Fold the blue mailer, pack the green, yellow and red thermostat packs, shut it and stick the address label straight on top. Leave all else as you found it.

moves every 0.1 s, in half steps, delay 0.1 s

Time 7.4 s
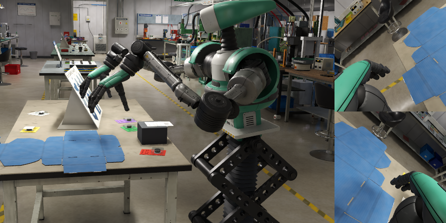C512 R425577692500600500403500475096t515488623i521606624m504606625r487607622l472604602e498557763 L453570591500600500597500524096t515512623i521394624m504394625r488393622l472396602e535562549

Li495500500m501555462r502563467l506554496
Lm502541456r503551448l507561468
Li498500500m502518469l504537454
Lm501504487l502511463
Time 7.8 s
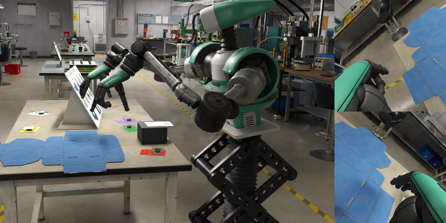C512 R425577692500600500403500475096t515488623i521606624m504606625r487607622l472604602e498557763 L453570591500600500597500524073t515512623i516395624m505452591r489457591l477450598e535562549

Lm500501494l500500484
Lm500500495r500499495l501500495
Ll500500498
B501500500
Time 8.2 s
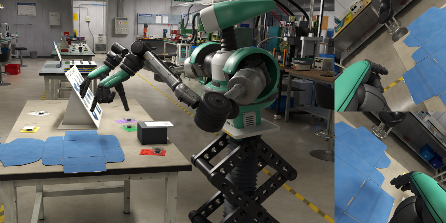C512 R425577692500600500403500475096t515488623i521606624m504606625r487607622l472604602e498557763 L453570591500600500597500524072t515512623i515395624m506456576r490460569l479461561e535562549

hold
hold
hold
hold
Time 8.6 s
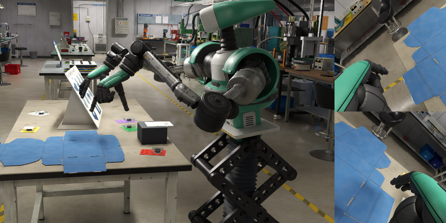C512 R425577692500600500403500475096t515488623i521606624m504606625r487607622l472604602e497557763 L453570591500600500597500524072t515512623i515394624m506456574r490460566l479461560e535562549

hold
hold
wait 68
R500500500
R500506500
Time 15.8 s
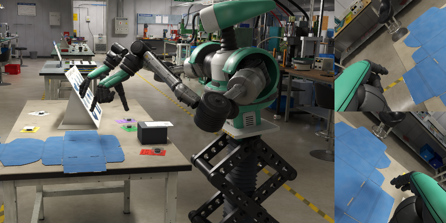C512 R425577692500600500403500475096t515488623i521606624m504606625r487607622l472604602e497557763 L453570591500600500597500524072t515512623i515394624m506456574r490460566l479461560e535562549

R500512500
R500514500
R500514500
R500514500
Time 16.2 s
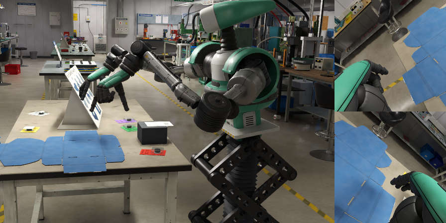C512 R425580692500600500403500475096t515488623i521606624m504606625r487607622l472604602e498557763 L453570591500600500597500524072t515512623i515394624m506456574r490460566l479461560e535562549

R501514502
R501512502
R502512499
R502512499
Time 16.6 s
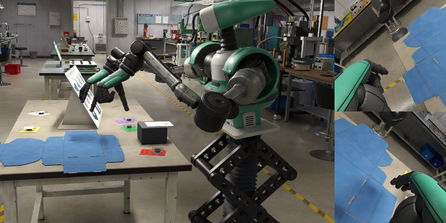C512 R425582692500600500403500475096t515488623i521606624m504606625r487607622l472604602e499558763 L453570591500600500597500524072t515512623i515394624m506456574r490460566l479461560e535562549

R500514500
R500514500
R500514500
R500514500
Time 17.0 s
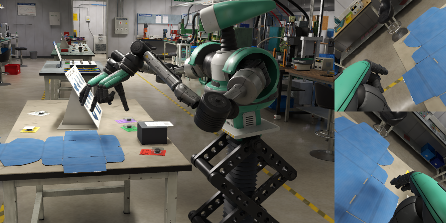C512 R425586692500600500403500475096t515488623i521606624m504606625r487607622l472604602e499559764 L453570591500600500597500524072t515512623i515394624m506456574r490460566l479461560e535562549

R500512500
hold
hold
hold
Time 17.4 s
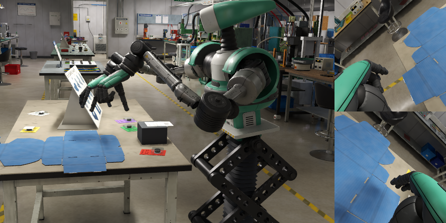C512 R425587692500600500403500475096t515488623i521606624m504606625r487607622l472604602e500559764 L453570591500600500597500524072t515512623i515394624m506456574r490460566l479461560e535562549

hold
R500500497499500498500
R505502489495500496500
R509504479489498495500
R513506469484496491500
R518506460478496489500e499500498
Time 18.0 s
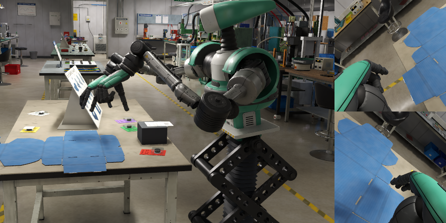C512 R426588689503600495404502474096t515488623i521606624m504606625r487607622l472604602e499560764 L453570591500600500597500524072t515512623i515394624m506456574r490460566l479461560e535562549

R522506451472498485500e499500498
R527504442467498481500e498502497
R532500434462496478500e495506493
R535494429457498474500e497506495
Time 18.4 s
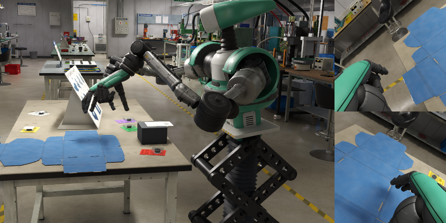C512 R432589677515596475405507471096t515488623i521606624m504606625r487607622l472604602e499560763 L453570591500600500597500524072t515512623i515394624m506456574r490460566l479461560e535562549

R539486424454500469500e495506493
R541478422450502464500e496508491
R540468421447506459500e496510491
R538458422443508454500e496510491
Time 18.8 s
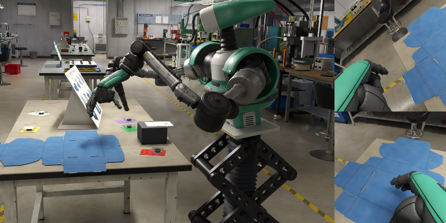C512 R441585660536576445408519466096t515488623i521606624m504606625r487607622l472604602e498562761 L453570591500600500597500524072t515512623i515394624m506456574r490460566l479461560e535562549

R533448425441510451500e496510491
R525438431439514445500e495510489
R514430439439518438500e495512489
R500428448437520432500e494512487
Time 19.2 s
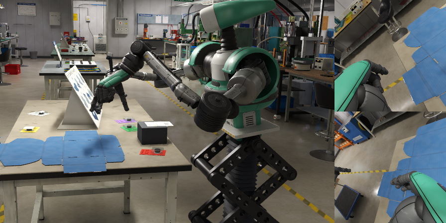C512 R448572643550529418416538462096t515488623i521606624m504606625r487607622l472604602e497564759 L453570591500600500597500524072t515512623i515394624m506456574r490460566l479461560e535562549

R484428460438522426500e494512487
R466432473440524422500e495512486
R451442486443526415500e495514486
R436458496444528410500e495514486
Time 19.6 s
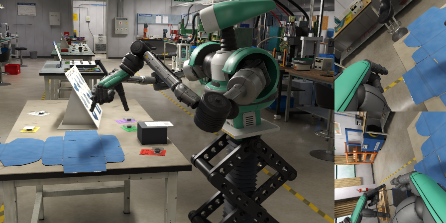C512 R443555635534466412437561452096t515488623i521606624m504606625r487607622l472604602e495566756 L453570591500600500597500524072t515512623i515394624m506456574r490460566l479461560e535562549

R423482505448530405500e497514485
R416504510451532402500e496514483
R413530515455532397500e496514483
R417560517458532395500e496516483
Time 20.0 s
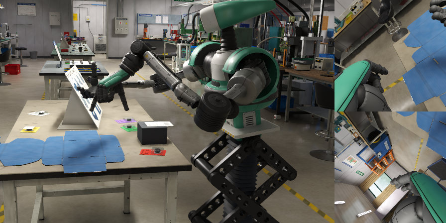C512 R424551637477432431473573437096t515488623i521606624m504606625r487607622l472604602e494569753 L453570591500600500597500524072t515512623i515394624m506456574r490460566l479461560e535562549

R426580520461530393500
R444596517461526388500
R460596516454524386500
R475586510444520385500e500518483
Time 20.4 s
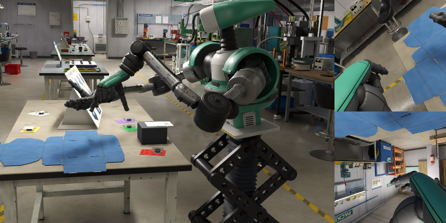C512 R407569642419459459513557419096t515488623i521606624m504606625r487607622l472604602e493571749 L453570591500600500597500524072t515512623i515394624m506456574r490460566l479461560e535562549

R486574505437518386500e502520482
R491558501432520386500e499516484
R489548505440524390500e495508482
R485542513458526398500e488500479
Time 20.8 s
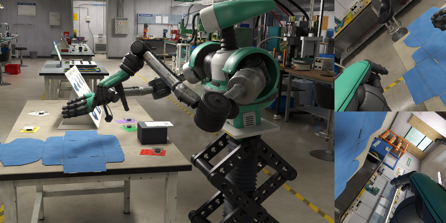C512 R403587644405523477523497403096t515488623i521606624m504606625r487607622l472604602e493575746 L453570591500600500597500524072t515512623i515394624m506456574r490460566l479461560e535562549

R482532523484524414500e481488477
R488524528503516432500e477480477
R496512529515508445500e476476480
R508502529518502453500e479474481
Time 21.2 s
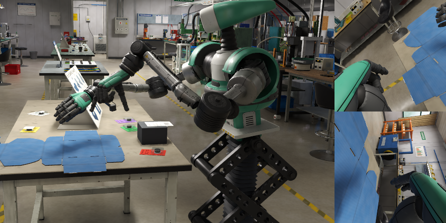C512 R401595649431571486501481402096t515488623i521606624m504606625r487607622l472604602e490573741 L453570591500600500597500524072t515512623i515394624m506456574r490460566l479461560e535562549

R517496525516496457500e480476482
R523488523514494461500e483474483
R529486521512492462500e483476483
R531476517510490466500e484476484
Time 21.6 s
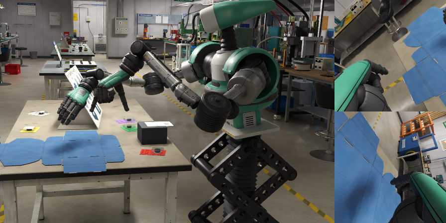C512 R406595654455589494499493400096t515488623i521606624m504606625r487607622l472604602e485568737 L453570591500600500597500524072t515512623i515394624m506456574r490460566l479461560e535562549

R533478516510490469500
R532476514508490473500
R530476511507490475500
R527476510505490479500
